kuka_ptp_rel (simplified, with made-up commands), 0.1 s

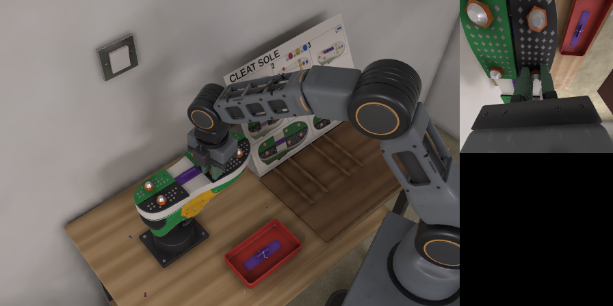R joints -7 29 93 0 59 -79, 545 56 227, 0 0 -100, -100 8 0, 18. Torso joints 516. Camera 141 633 1118, 34 -54 -77, -85 -52 -1

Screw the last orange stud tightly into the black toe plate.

PTP_REL {A1 -0.01, A2 0.02, A3 -0.02, A4 -0.04, A5 0.06, A6 12.51}
GRIP(0.0)
